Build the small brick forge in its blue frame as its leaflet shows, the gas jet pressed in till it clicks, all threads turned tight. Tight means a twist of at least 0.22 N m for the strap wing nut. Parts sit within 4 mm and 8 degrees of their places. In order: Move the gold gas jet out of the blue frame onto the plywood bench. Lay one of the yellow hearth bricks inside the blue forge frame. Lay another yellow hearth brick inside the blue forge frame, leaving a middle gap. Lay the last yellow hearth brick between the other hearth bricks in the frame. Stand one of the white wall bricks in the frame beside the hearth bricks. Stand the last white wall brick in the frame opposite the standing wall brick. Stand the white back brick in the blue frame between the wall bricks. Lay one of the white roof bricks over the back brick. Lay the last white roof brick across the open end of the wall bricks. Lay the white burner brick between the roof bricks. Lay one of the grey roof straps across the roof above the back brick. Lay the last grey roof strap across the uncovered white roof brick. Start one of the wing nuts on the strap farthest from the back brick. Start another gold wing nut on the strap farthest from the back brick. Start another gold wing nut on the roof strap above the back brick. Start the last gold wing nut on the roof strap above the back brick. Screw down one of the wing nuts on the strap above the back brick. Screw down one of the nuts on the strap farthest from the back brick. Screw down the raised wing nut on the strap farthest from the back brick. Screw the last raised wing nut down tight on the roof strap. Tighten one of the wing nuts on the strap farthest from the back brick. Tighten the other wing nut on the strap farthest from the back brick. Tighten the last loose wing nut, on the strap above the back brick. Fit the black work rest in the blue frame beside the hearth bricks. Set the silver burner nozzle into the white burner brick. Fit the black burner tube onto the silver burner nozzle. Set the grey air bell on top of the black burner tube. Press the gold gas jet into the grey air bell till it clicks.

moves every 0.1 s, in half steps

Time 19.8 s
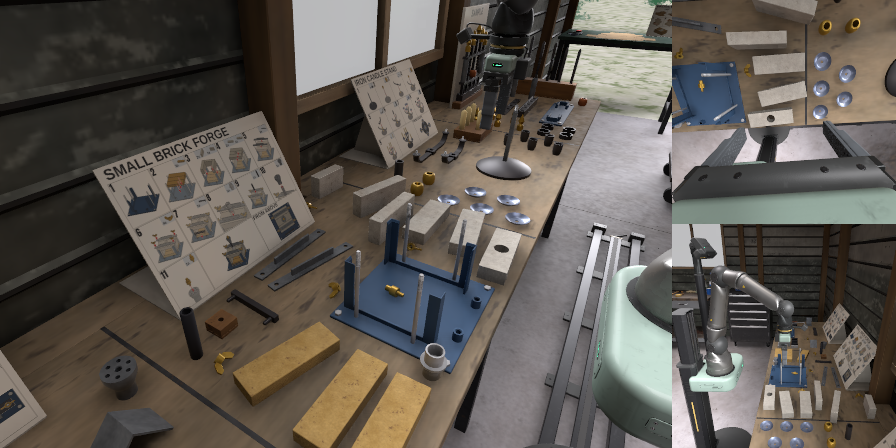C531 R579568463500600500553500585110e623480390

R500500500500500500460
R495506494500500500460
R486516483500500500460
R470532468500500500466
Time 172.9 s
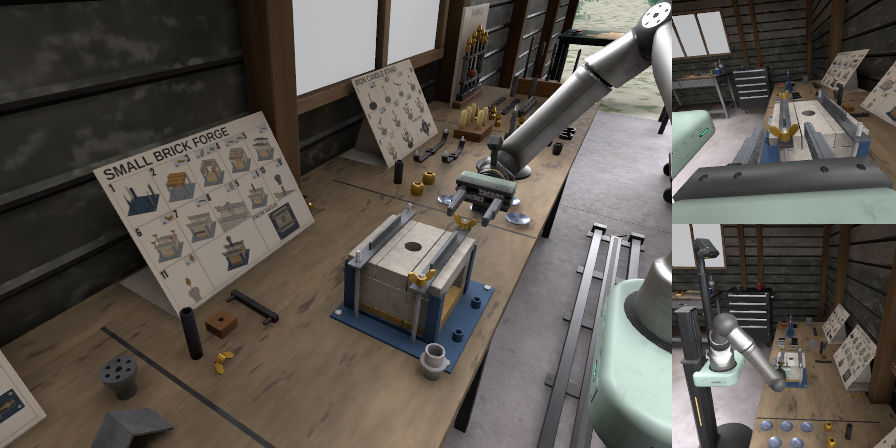C531 R560600422445510417417500555057e639521442

R490446501511494504504
R462462477523484509500
R438478459535478512500
R427492452540476516500
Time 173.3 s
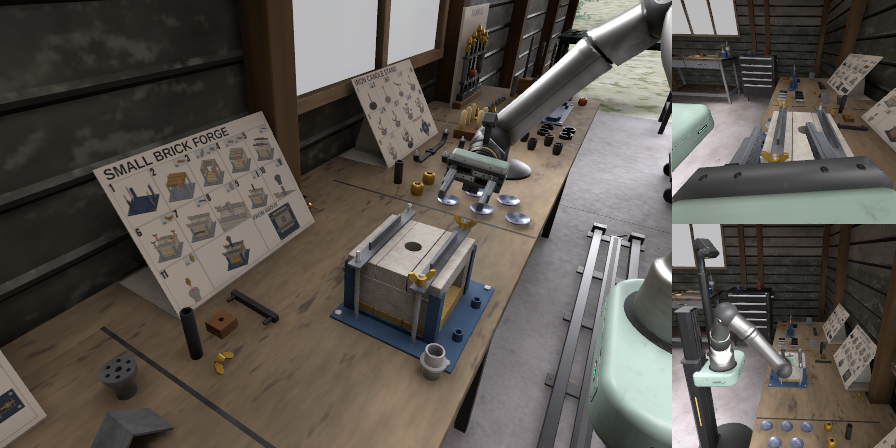C531 R552591418453522414412486545061e633512436

R423500450544474517500
R418504451546472516500
R420504450546472516500e430472468
R421506452544474517500e435472464
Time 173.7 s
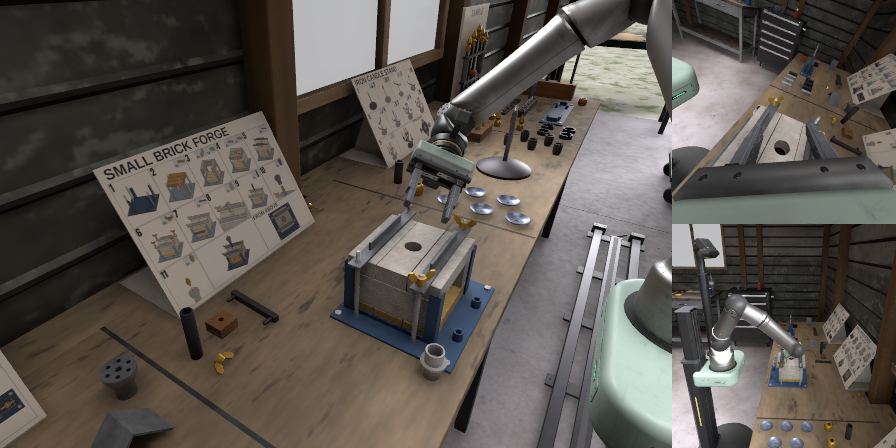C531 R535591407467546417408464516061e619506430

R421506455544474517500
R420504456544472517500
R418504457546474516500
R420504456547474518500
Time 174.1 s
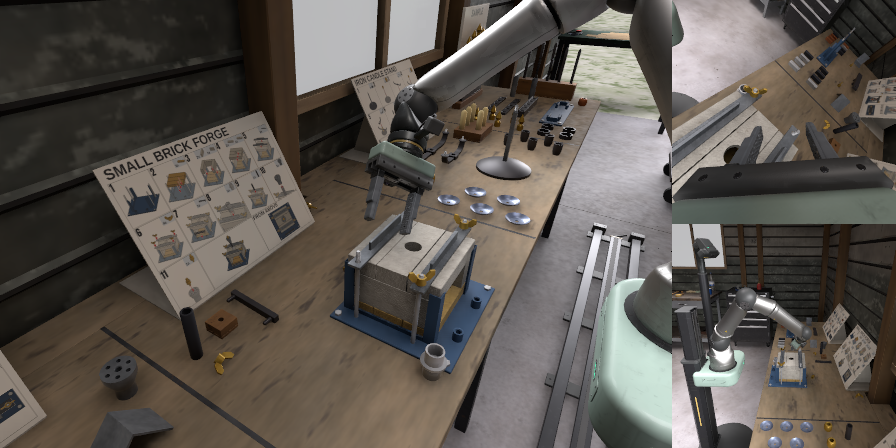C531 R517592397476568431414452482061e605502422

R420504456545474519500
R417502458544474517500
R417502458546474516500
R417500458546474516500
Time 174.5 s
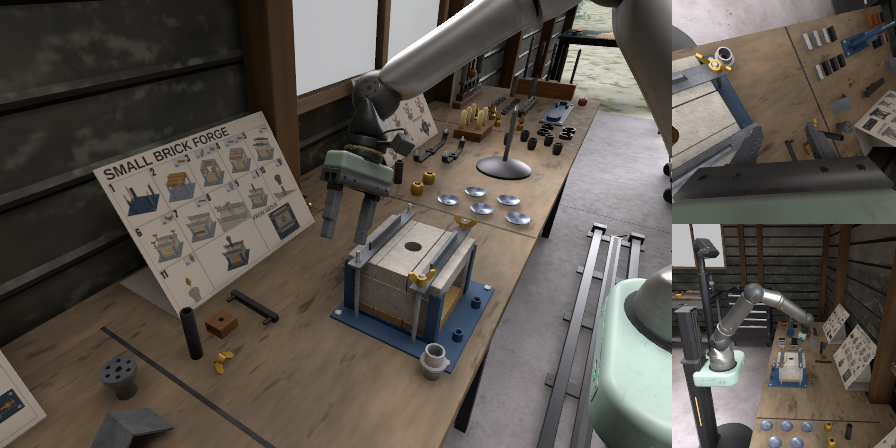C531 R501593388478584450426452452061e591499410

R417500458544472517500
R415502460544472517500
R415500460547474518500
R415500460547474518500
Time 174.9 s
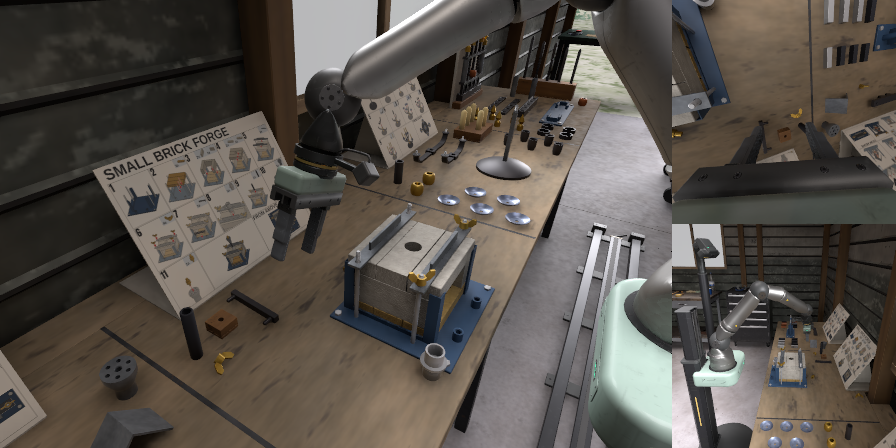C531 R479593378473594480448468421061e577500396

R415508460544474517500
R415524463544474517500
R423548466540478516500
R442574473532482512500
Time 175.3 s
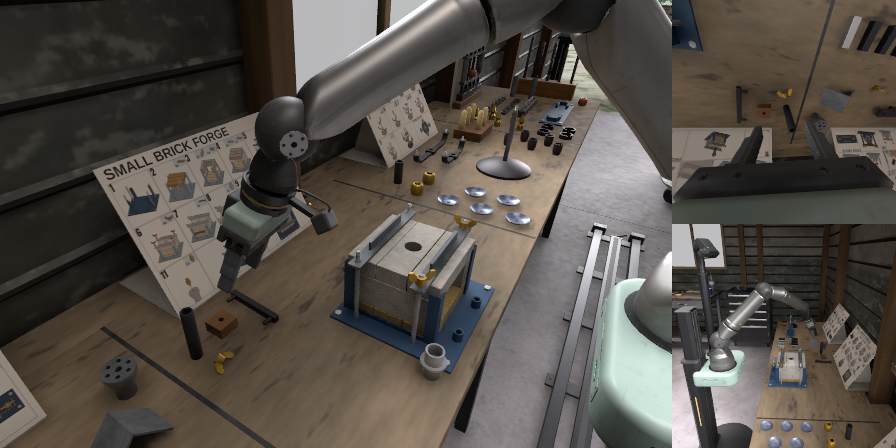C531 R461598369463593504468491406061e563505381

R463594485522488507500
R483606496511496504500
R496600501
R500578503500500500500e474532483
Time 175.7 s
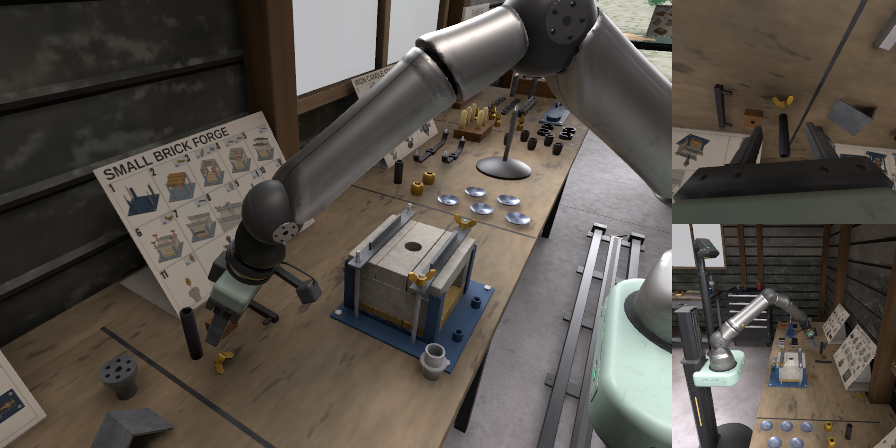C531 R455617366459591511474500404061e553515374

R501552502e483522486
R501530502
R501514502
R501506502
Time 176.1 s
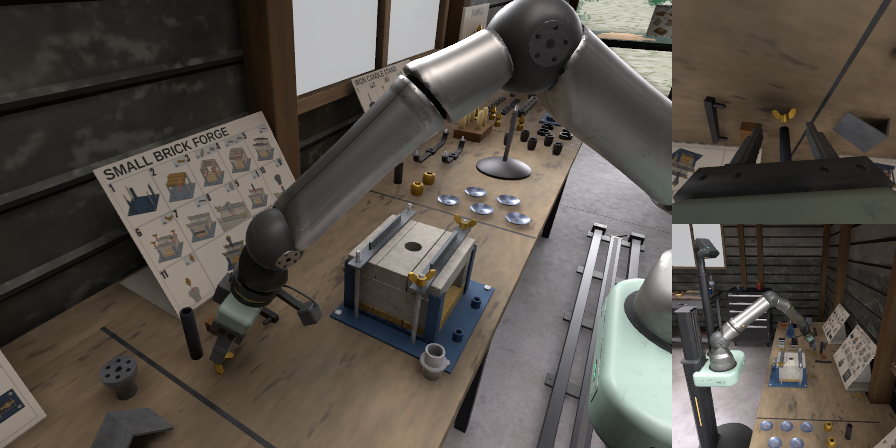C531 R455627366459591511474500404061e550519372

hold
hold
hold
hold
R494516500
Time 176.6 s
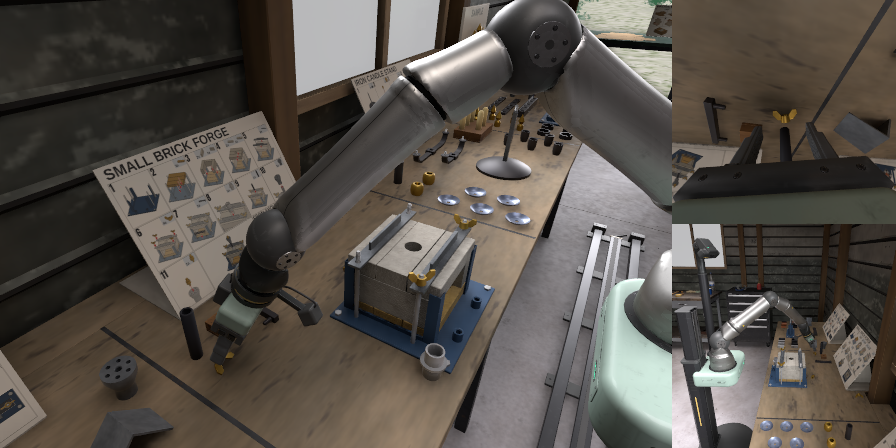C531 R455627366459591511474500404061e550519372

R487534503
R483546504
R481546506
R486536502
